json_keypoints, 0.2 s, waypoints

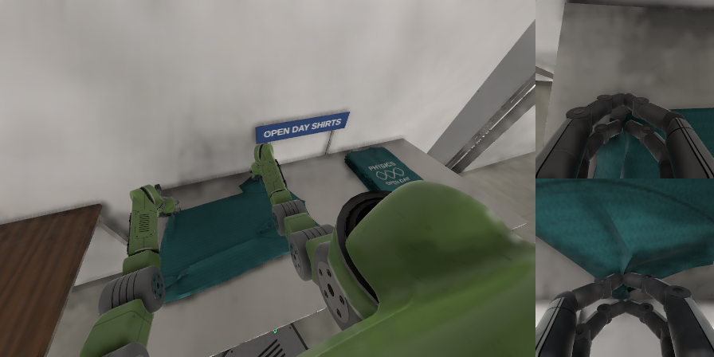R 709 -401 846, 42 -11 -90, 26 97 0, 0, tips 18 -8 143, 18 6 143, -18 5 142, -18 -4 142. L 750 55 834, 43 -11 -90, -26 -97 0, 0, tips 18 4 147, 18 -5 148, -18 -8 145, -18 8 145. Base. Head -34 46. Camera 103 -47 1541, 57 -39 -72, -57 -82 0
{"right": {"points": [659.2, -388.1, 953.9, 706.9, -410.9, 845.7, 712.0, -391.5, 845.7], "thumb": [17.9, -8.3, 143.4], "index": [18.4, 5.6, 142.8], "middle": [-18.4, 4.8, 142.2], "ring": [-18.4, -4.3, 142.3]}, "left": {"points": [699.1, 68.4, 941.6, 747.8, 45.0, 834.0, 752.9, 64.3, 834.0], "thumb": [18.4, 3.9, 146.7], "index": [18.4, -4.8, 147.6], "middle": [-18.4, -8.2, 145.1], "ring": [-18.4, 8.1, 145.2]}, "base": [0.0, 0.0, 0.000], "head": [-0.601, 0.799]}

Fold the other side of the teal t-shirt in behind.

{"right": {"points": [649.1, -386.2, 973.5, 697.5, -409.4, 865.7, 702.6, -390.1, 865.7], "thumb": [18.1, 18.3, 126.5], "index": [18.4, -31.3, 114.8], "middle": [-18.4, -30.1, 116.2], "ring": [-18.4, 30.7, 115.4]}, "left": {"points": [692.4, 69.5, 951.0, 743.0, 45.8, 844.4, 748.2, 65.2, 844.4], "thumb": [18.4, -30.7, 121.5], "index": [18.4, 43.0, 105.9], "middle": [-18.4, 35.1, 111.4], "ring": [-18.4, -35.3, 111.5]}, "base": [0.0, 0.1, 0.000]}
